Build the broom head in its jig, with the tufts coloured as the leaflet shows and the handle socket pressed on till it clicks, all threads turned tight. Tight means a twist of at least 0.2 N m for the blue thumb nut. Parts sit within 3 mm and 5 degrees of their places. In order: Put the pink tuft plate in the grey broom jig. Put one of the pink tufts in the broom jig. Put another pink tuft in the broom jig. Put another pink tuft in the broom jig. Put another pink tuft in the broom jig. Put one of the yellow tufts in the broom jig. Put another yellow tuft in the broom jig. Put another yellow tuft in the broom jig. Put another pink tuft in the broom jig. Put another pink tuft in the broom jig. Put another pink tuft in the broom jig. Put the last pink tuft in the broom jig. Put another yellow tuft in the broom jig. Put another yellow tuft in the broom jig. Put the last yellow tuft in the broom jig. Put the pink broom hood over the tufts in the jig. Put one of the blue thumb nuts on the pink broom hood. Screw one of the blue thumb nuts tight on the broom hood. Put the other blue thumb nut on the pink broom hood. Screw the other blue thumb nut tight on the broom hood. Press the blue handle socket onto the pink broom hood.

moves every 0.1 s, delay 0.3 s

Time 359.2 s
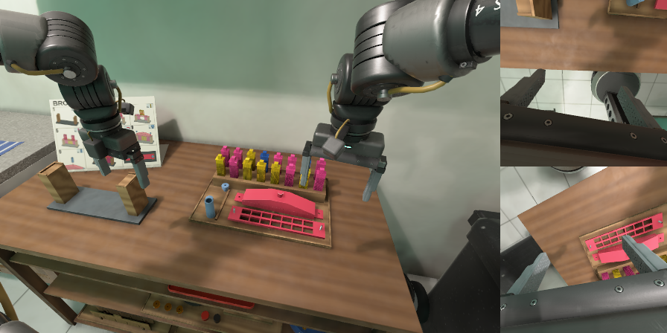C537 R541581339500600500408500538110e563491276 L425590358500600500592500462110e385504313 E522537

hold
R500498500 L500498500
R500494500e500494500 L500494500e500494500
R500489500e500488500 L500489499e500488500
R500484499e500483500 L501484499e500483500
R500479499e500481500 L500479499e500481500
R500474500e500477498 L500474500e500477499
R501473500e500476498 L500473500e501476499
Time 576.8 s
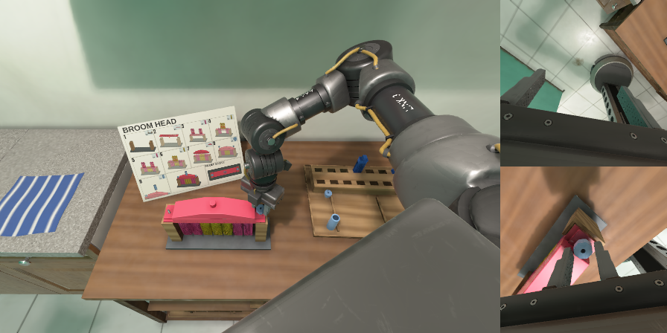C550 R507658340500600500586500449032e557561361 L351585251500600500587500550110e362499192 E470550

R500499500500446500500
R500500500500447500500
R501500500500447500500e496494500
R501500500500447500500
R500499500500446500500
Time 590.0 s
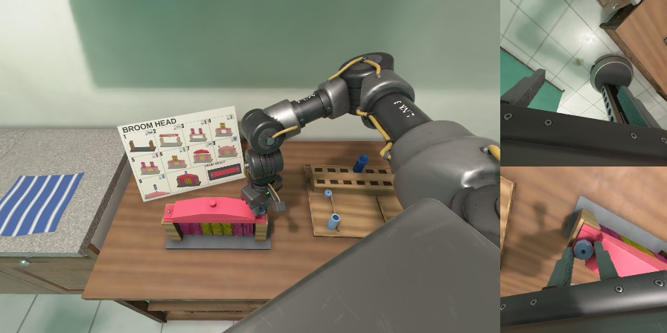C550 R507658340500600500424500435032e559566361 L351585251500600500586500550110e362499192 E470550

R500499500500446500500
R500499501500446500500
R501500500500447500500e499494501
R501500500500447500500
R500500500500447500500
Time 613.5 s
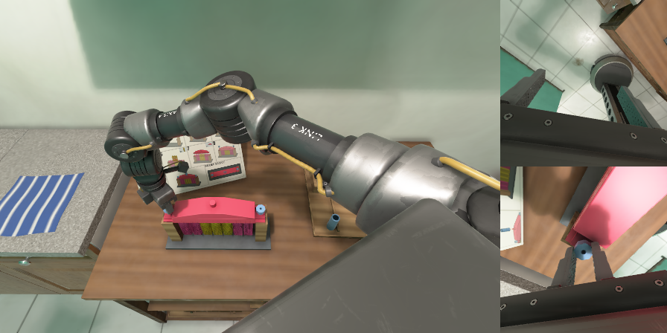C550 R437657341500600500564500423024e492565339 L351585251500600500586500550110e362499192 E470550

R500500500500553500500e500501500
R500500500500553500500e501500500
R500500500500554500500
R500500500500550500510
R500500500500532500508
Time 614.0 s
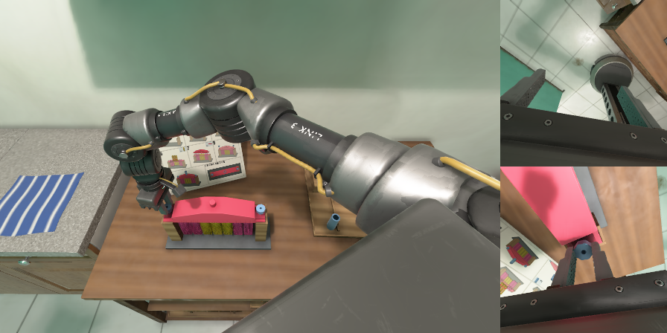C550 R437657341500600500471500404024e492564338 L351585251500600500586500550110e362498192 E470550

hold
hold
R500500500500496500500
R500500500500478500500e500492500
R500500500500458500500
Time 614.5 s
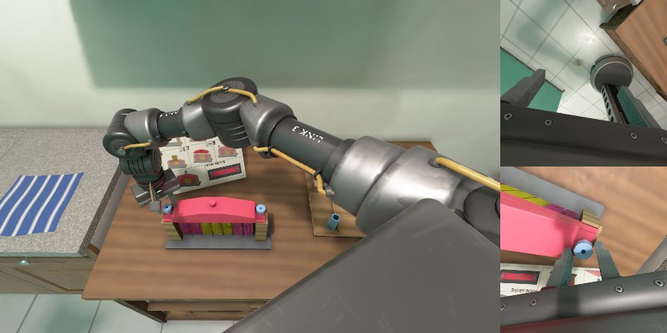C550 R437657341500600500417500444034e493567338 L351585251500600500586500550110e362498192 E470550

R501500500500448500500
R500500499499446500500
R500499500499446500500e497486499
R500499500500447500500
R501499500500447500500
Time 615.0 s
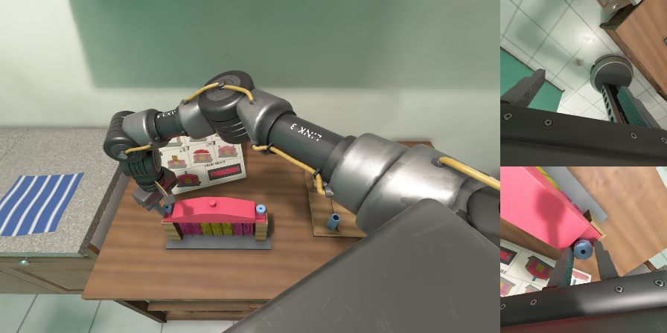C550 R437658341500600500456501410032e492564338 L351585251500600500587500550110e362498192 E470550

R500500500500447500500e495485496
R500500500500446500500
R501500500500446500500e498494499
R501499500500447500500e501501502
R501500500500447500500e501503502
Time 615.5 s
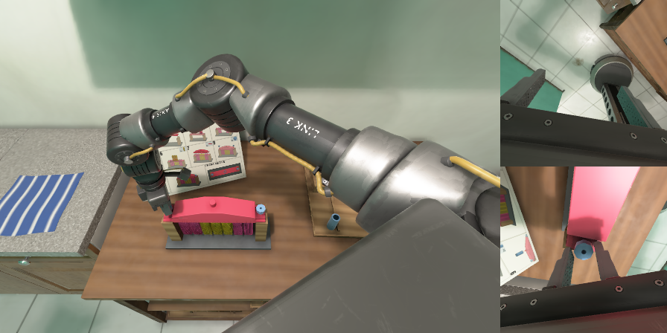C550 R437657341500600500551500414032e490557337 L351585251500600500587500550110e362498192 E470550

R500500500499446500500e500501500
R500500500500447500500e501500500
R500499500500447501500e500498502
R500499500500447500500e501499500
R500500500500447500500e499501500
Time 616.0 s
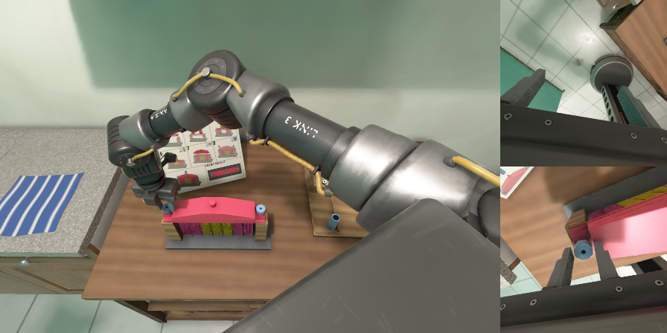C550 R437657341500600500600500497032e489555337 L351585251500600500587500550110e362498192 E470550

R500500500500447500500e499500500
R500500500500446500500e501498499
R500500500500446500500e500500500
R500500500500447500500e500500500
R501499500500447500500e502500501
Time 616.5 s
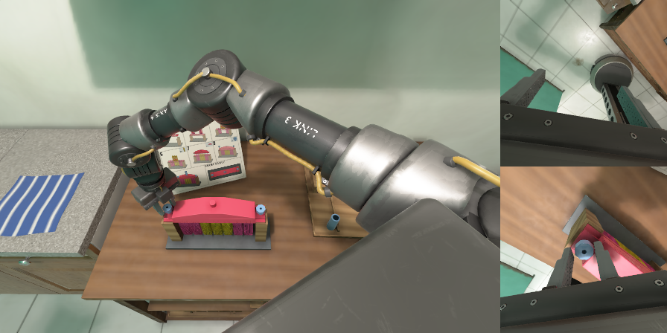C550 R437658341500600500557500582032e489555337 L351585251500600500587500550110e362499192 E470550

R501499499499447500500e502501501
R500500500499446500500e499501500
R500500501500447500500e499498499
R500500500500446500500e500499499
R500500499500446500500
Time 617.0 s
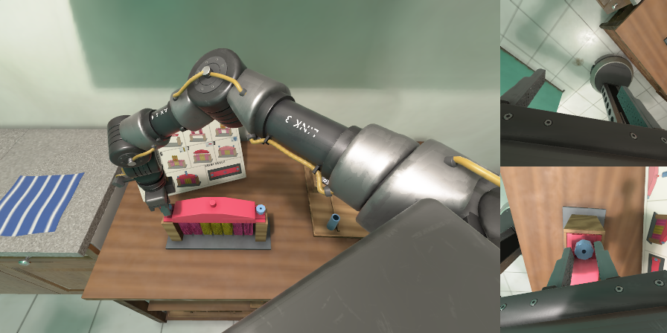C550 R437657340500600500462500592032e489555337 L351585251500600500587500550110e362499192 E470550

R500500500500451500500
R501499500500469500500
hold
hold
R500500501
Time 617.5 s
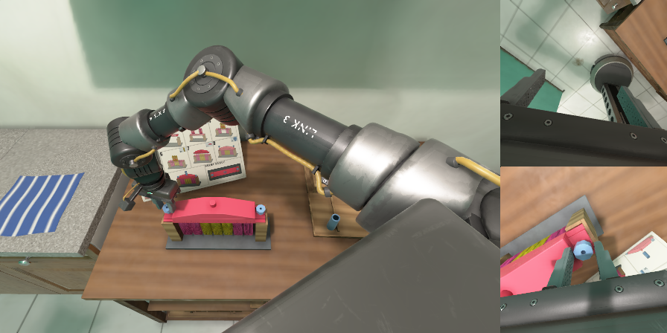C550 R437658340500600500402500520032e488553336 L351585251500600500587500550110e362499192 E470550

hold
R500500500500502500500
R500500499500505500500
R500500500500506500500
R500500500500505500500
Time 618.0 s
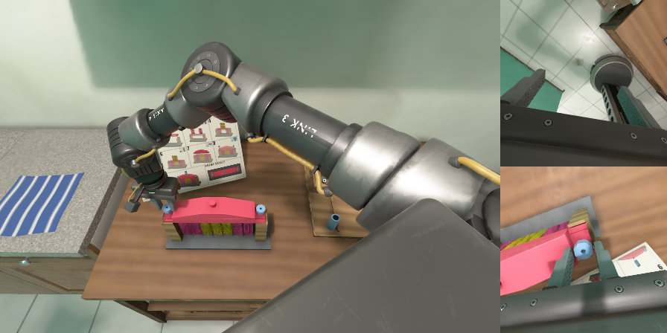C550 R437657341500600500401500510032e488552336 L351585251500600500587500550110e362499192 E470550

hold
hold
hold
R501500500500500500468
hold
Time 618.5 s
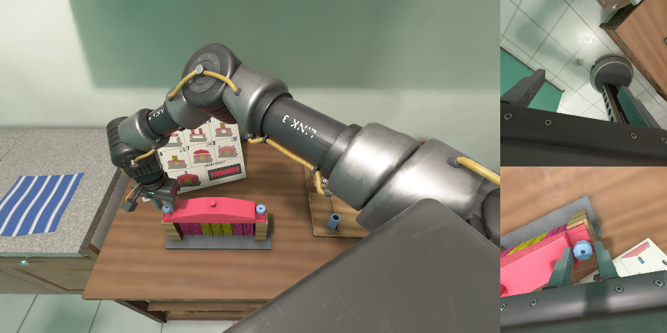C550 R436657341500600500402500518032e488553336 L351585251500600500586500550110e362499192 E470550

hold
hold
R500500500500511500500
R500500500500532500500
R500500500500547500500
R500500500500551500500
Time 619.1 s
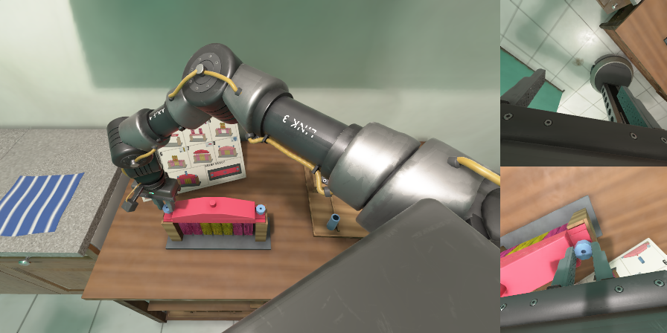C550 R437657341500600500402500518024e488553336 L351585251500600500587500550110e362499192 E470550

R500500500500551500500
R500500500500552500500
R500500500501551500500
R500500500500551500500
R500500500500551500500
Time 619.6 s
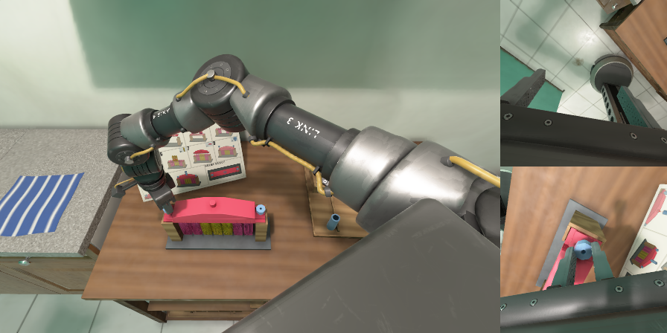C550 R437657341500600500444500583024e490558338 L351585251500600500587500550110e362499192 E470550

R500500500500552500500e501508500
R500500500500552500500e500501500
R500500500501552500500
R500500500501552500500e500501500
R500500500500552500500e500497500
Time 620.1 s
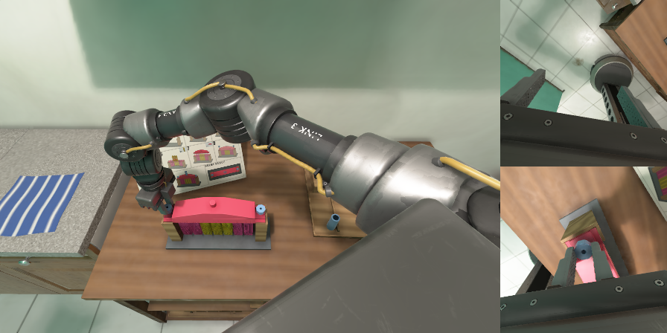C550 R437658341500600500535500594024e492565338 L351585251500600500586500550110e362499192 E470550

R500500500500551500500e498499499
R500500500500552500500e500500500
R500500500500552500500e500498500
R500500500500551500500
R500500500500552500500e498501499
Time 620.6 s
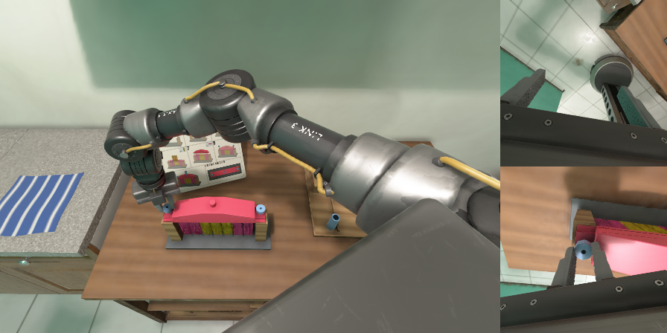C550 R437657341500600500597500525024e492565338 L351585251500600500586500550110e362498192 E470550

R500500500500552500500e497497499
R500500500500551500500e500499500
R500500500500551500500e499501500
R500500500500552500500e499499500
R500500500500552500500e500501500
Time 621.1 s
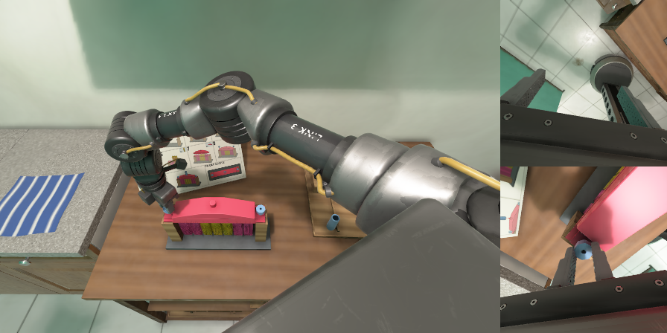C550 R437658341500600500575500434024e492565338 L351586251500600500587500550110e362499192 E470550

R500500500500552500500e500501500
R500500500500551500500e500501500
R500500500500551500500e500501500
R500500500500552500500
R500500500500540500510
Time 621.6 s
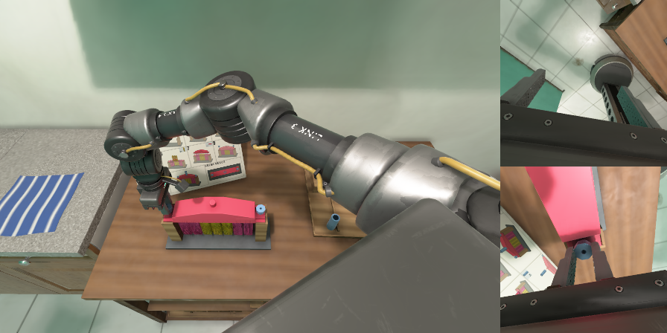C550 R437657341500600500488500401024e492565338 L351585251500600500586500550110e362499192 E470550

R500500500500520500508
hold
R500500499
R500500499500487500500
R500500500500466500500
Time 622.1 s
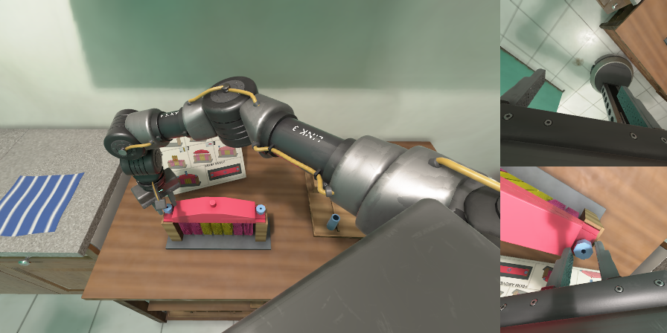C550 R437658341500600500424500435034e493567338 L351585251500600500587500550110e362499192 E470550

R500500500500452500500e498487500
R500499500500448500500
R501499500500447500500
R500499500500446500500
R500500500500447500500e495485497
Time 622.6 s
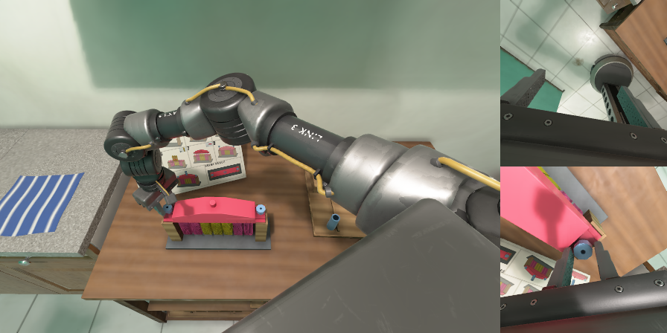C550 R436658341500600500457500410032e492564338 L351585251500600500587500550110e362498192 E470550

R500500501500447500500
R501500500500447500500
R501500500500447500500e498493499
R500499500500447500500e500497499
R500499499500447500500e499499500
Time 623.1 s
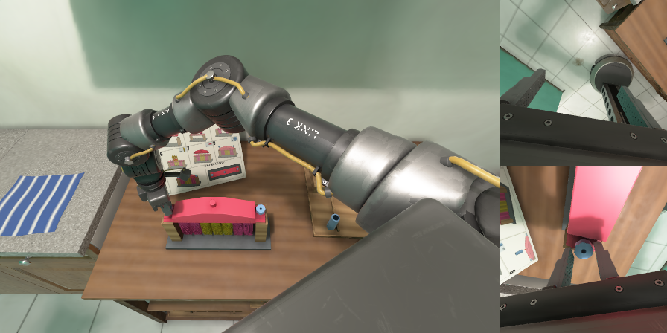C550 R436658341500600500552500415032e490557337 L351585251500600500587500550110e362499192 E470550

R500499500500446500500e500500500
R500500500500447500500e499500500
R500500500500447500500e501500500
R500500500500447500500e501500500
R501500500500446500500e501503502
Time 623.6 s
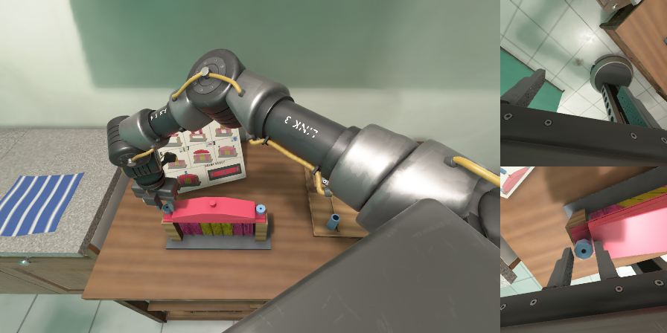C550 R437657341500600500600500498032e489555337 L351585251500600500586500550110e362499192 E470550

R501500500500446500500e500500501
R501500500500446500500e501498500
R500499500500446500500e500499500
R500499500500447500500e501501501
R500500500500448500500e499499500
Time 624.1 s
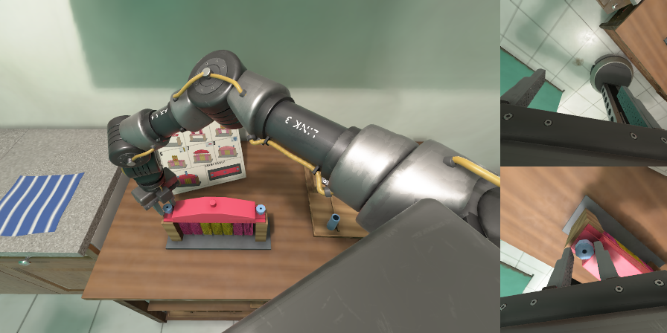C550 R437658341500600500556500583032e489555337 L351585251500600500587500550110e362499192 E470550

R500500500500447500500e499499500
R500500500500447500500e500500500
R500500500500447500500e500500500
R500499500500447500500e500501501
R500499500500446500500
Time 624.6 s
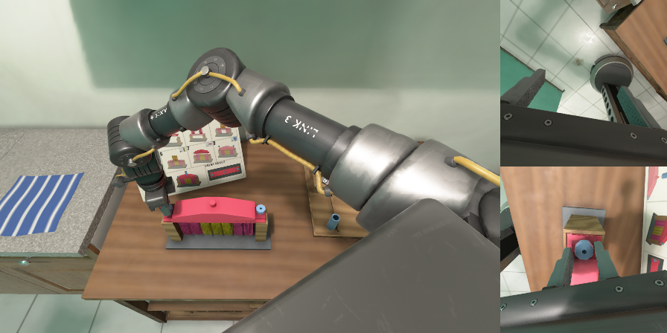C550 R437657341500600500452499588032e489555337 L351585251500600500587500550110e362499192 E470550

R501500500500446500500
R501500500500458500500
R500500500500479500500
hold
hold
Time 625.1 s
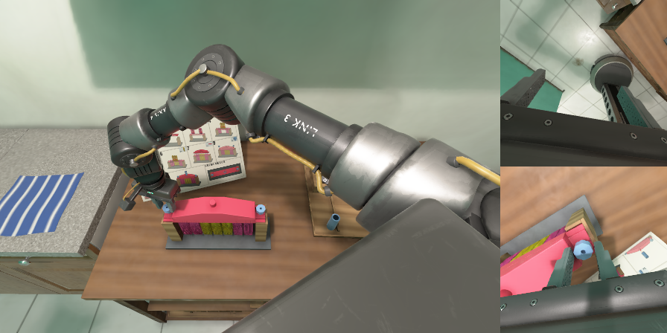C550 R437657341499600500402499517032e488552336 L351585251500600500586500550110e362498192 E470550

hold
R501500500499502499500
R501500500499503499468
hold
hold
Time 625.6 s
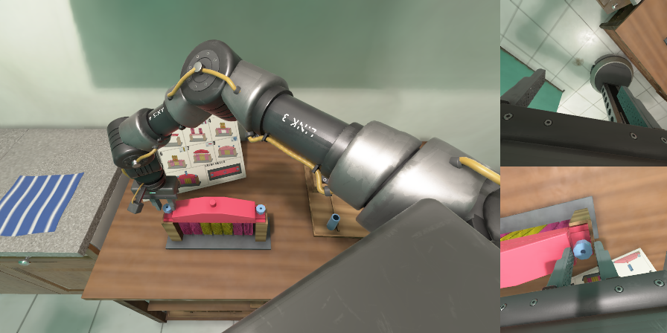C550 R437657341500600500400500499032e488551336 L351585251500600500587500550110e362498192 E470550

hold
hold
hold
R500500500501504500500
R500500500501522500500
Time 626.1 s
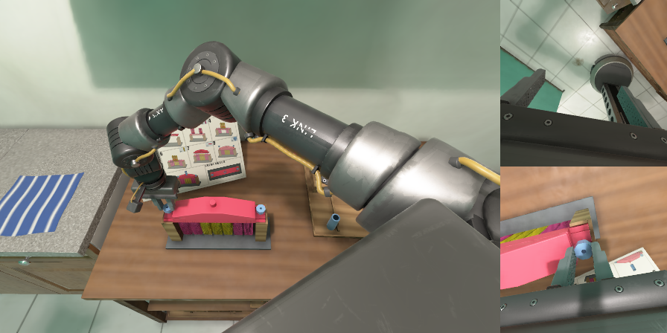C550 R437657341501600499400501502025e488552336 L351585251500600500587500550110e362498192 E470550

R500500500500541501500
R500500500500551501500
R500500500500553500500
R500500500500553500500
R500500500500554500500
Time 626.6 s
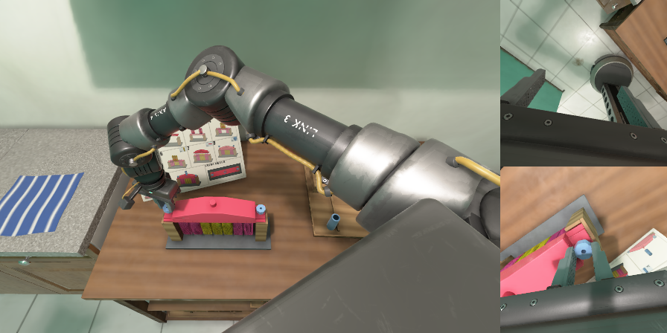C550 R437657341500600500409500542024e489554337 L351585251500600500587500550110e363498192 E470550

R500500500500554500500
R500500500500552501500
R500500500500552501500
R500500500500554500500e502508500
R500500500500553500500e501501500
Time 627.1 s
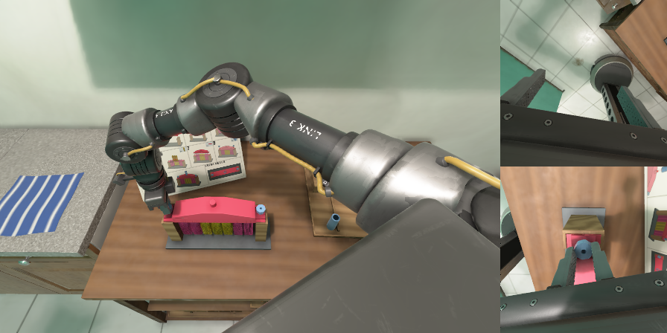C550 R437657341500600500485500599024e491561338 L351585251500600500586500550110e362498192 E470550

R500500500500553500500e499498500
R500500500500552500500
R500500500500553500500e500501500
R500500500500554500500e498497499
R500500500500553500500
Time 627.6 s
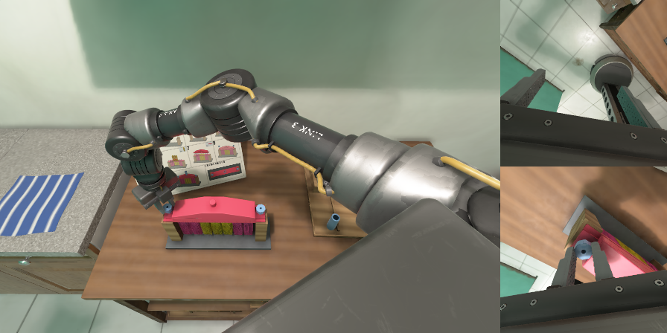C550 R437657341500600500574500567024e493564339 L351585251500600500586500550110e362499192 E470550

R500500500500553500500e500501500
R500500500500554500500e499497500
R500500500500553500500e498498499
R500500500500553500500e499500499
R500500500500553500500e498500499
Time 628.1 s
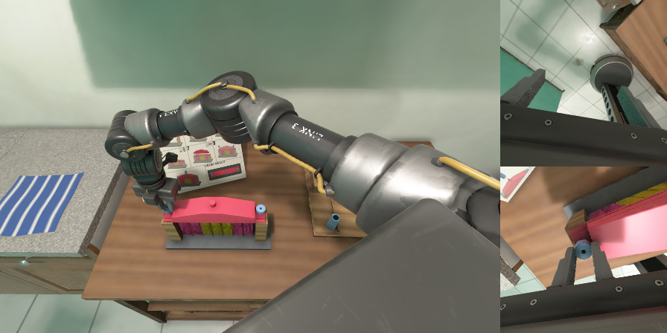C550 R437657341500600500597500474024e493565339 L351585251500600500586500550110e362498192 E470550

R500500500500553500500e501500500
R500500500500554500500e501500500
R500500500500553500500e499500499
R500500500500553500500e499500499
R500500500500553500500e499500499
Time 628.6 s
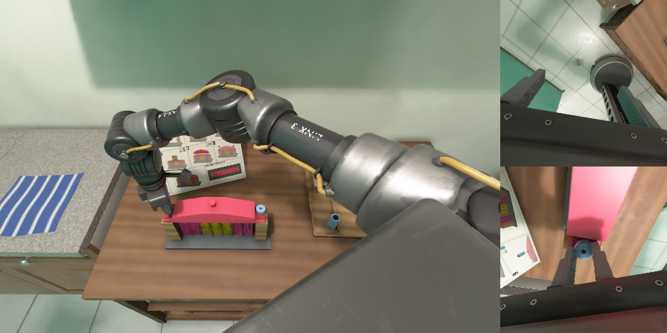C550 R437657341500600500531500405024e492564338 L351585251500600500586500550110e362498192 E470550

R500500500500553500500e500499500
R500500500500550500510
R500500500500531500508
R500500500500511500500
hold
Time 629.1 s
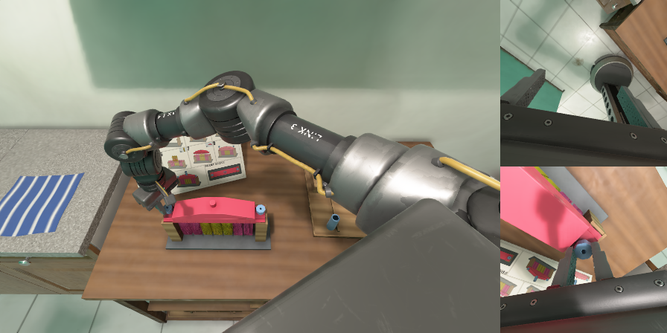C550 R437658341500600500438500422024e492565338 L351585251500600500587500550110e362498192 E470550

R501500500500496500500
R501500500500478500500e498492500
R500500500500458500500
R500499500500448500500
R500499500500446500500
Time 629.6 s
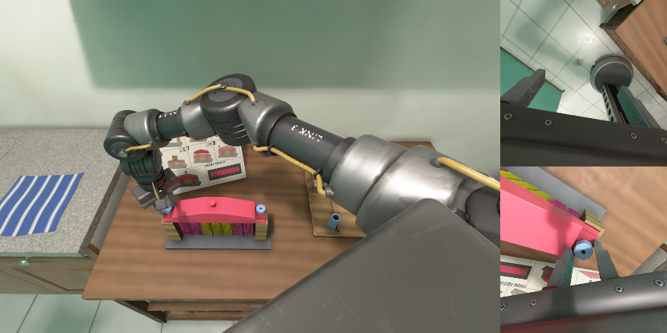C550 R437658341501600500434500425032e492565338 L351585251500600500587500550110e362499192 E470550

R500499500500447500500e496484498
R500500500500446500500
R500500500500447500500
R500500500500447500500
R501499500500447500500e501498501
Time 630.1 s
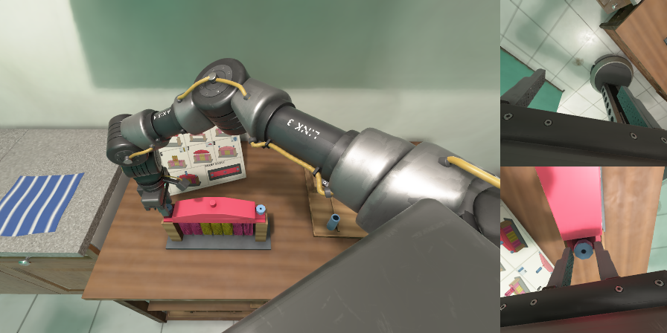C550 R437658341500600501517500401032e490559338 L351585251500600500586500550110e362499192 E470550

R501499500499447500500e503502502
R501500500499446500500e500500501
R500500501500446500500e500499499
R500500499500446500500e499501500
R500500499500447500500e502501500
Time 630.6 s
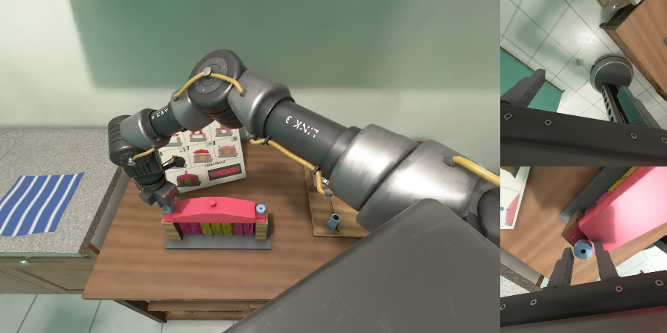C550 R437657341500600500592500460032e490556337 L351585251500600500587500550110e362499192 E470550

R500500500500447501500e500499502
R500500500500447500500e499498499
R500499500500446500500e499500500
R500500500500447500500e501501500
R500500500500447500500e501500500
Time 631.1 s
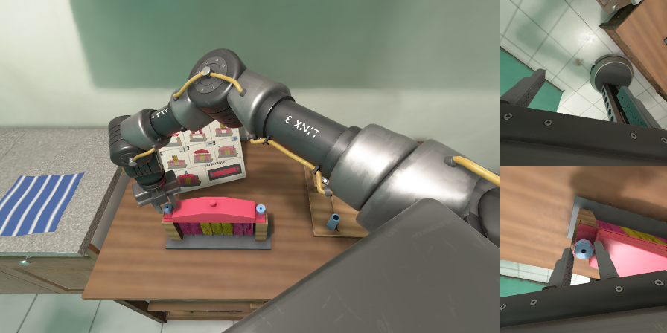C550 R437658341500600500583500555032e490555337 L351585251500600500587500550110e362499192 E470550

R500499500500446500500e501500500
R500499500500446500500e501501500
R500500501500447500500e501500499
R501501500500447500500e500500500
R501500500500447500500e500497500
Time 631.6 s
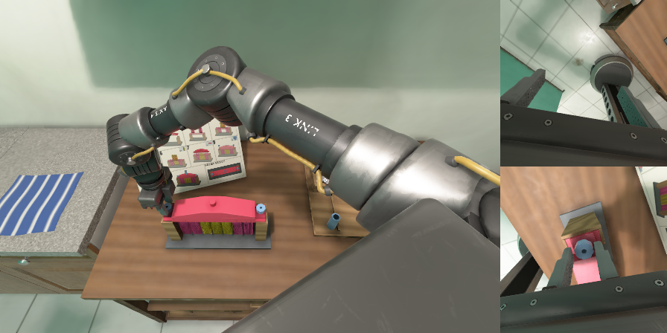C550 R437657341500600500498500600032e489555337 L351585251500600500586500550110e363498192 E470550

R500499500499446500500e501498499
R500499499499447500500
R500500500500447500500
R500500500500449500500
R501499500500469500500
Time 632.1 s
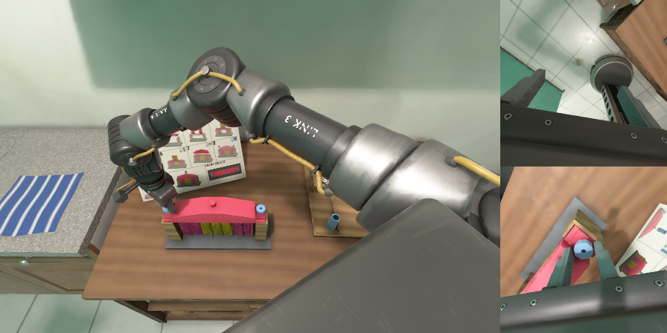C550 R437657341500600499415500553032e489555337 L351585251500600500586500550110e362499192 E470550

R501499500500489500500
hold
hold
R500501500
R499501500500500500468
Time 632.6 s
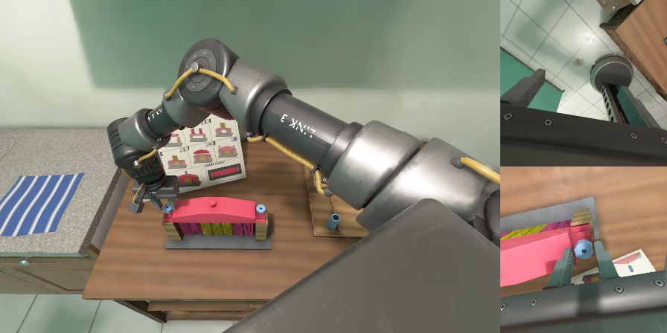C550 R437657341500600500400500497032e487550335 L351585251500600500587500550110e362499192 E470550

hold
hold
hold
R500500499500500501500
hold
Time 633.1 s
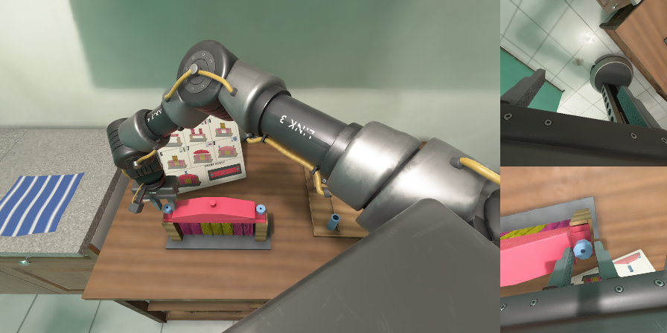C550 R437658341501600500400501497026e487551335 L351585251500600500586500550110e362499192 E470550

R500500500500504500500
R500500500500522500500
R500500500500542500500
R500500500500551500500
R500500501500553500500
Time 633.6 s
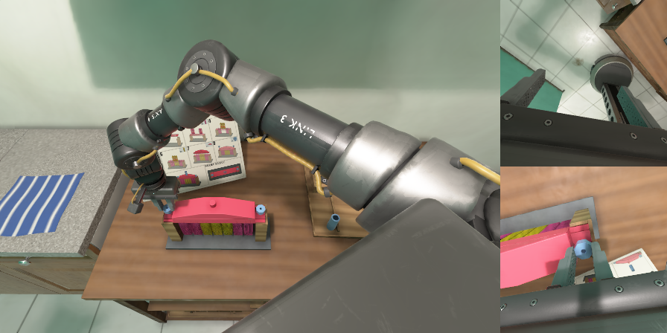C550 R437658341500600500400500504024e487551335 L351585251500600500587500550110e362499192 E470550

R500500500500553500500
R500500500500553500500
R500500500500554500500
R500500500501553500500
R500500500501553500500
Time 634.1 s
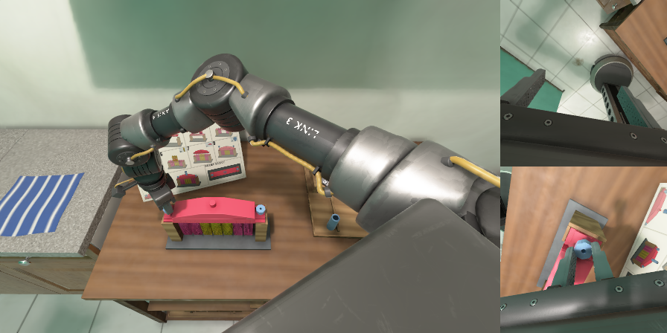C550 R437658341500600500445500583024e490557337 L351585251500600500587500550110e362499192 E470550

R500500500500553500500
R500500500500553500500e501506500
R500500500501553500500e500501500
R500500500501553500500e500500500
R500500500500554500500e499500500
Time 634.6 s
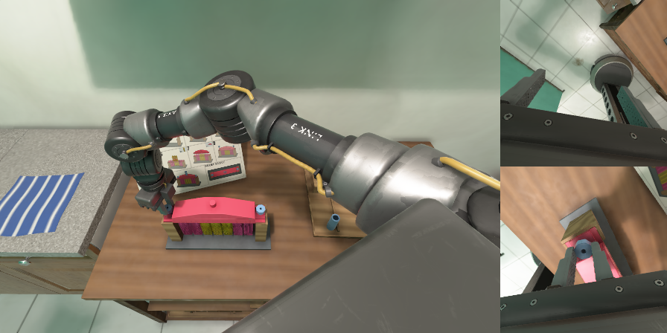C550 R437658341500600499540500592024e492565338 L351585251500600500587500550110e362499192 E470550

R500500500500553500500e500498500
R500500500500553500500
R500500500500553500500e499501500
R500500500500554500500e499497500
R500500500500554500500e499500500
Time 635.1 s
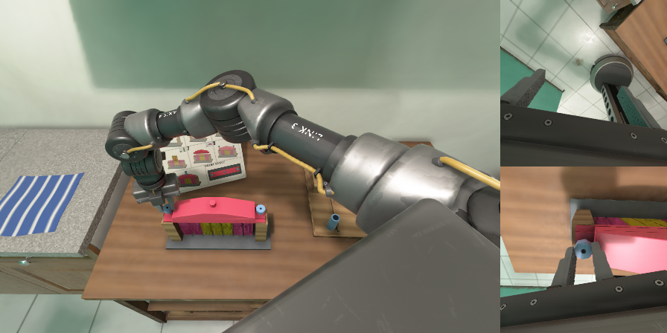C550 R437658341500600500599500516024e492564339 L351585251500600500587500550110e362498192 E470550

R500500500500553499500e499502498
R500500500500553500500e497499499
R500500500500553500500e498498499
R500500500500553500500e500501500
R500500500500554500500e499501500
